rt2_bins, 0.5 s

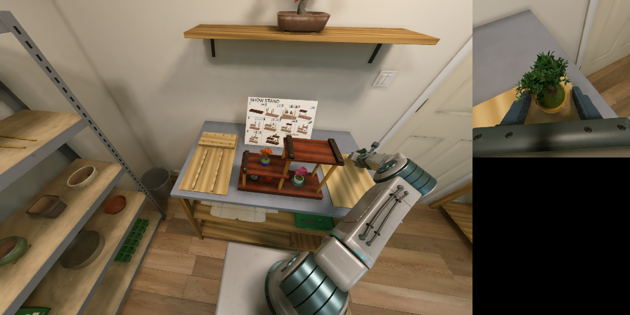R 749 -456 29, 71 -29 -64, -39 -92 -1, 64. Base. Camera 3 162 721, 68 10 -73, 15 -99 0

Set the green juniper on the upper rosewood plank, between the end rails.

0 128 129 127 128 128 128 158 128 128 128
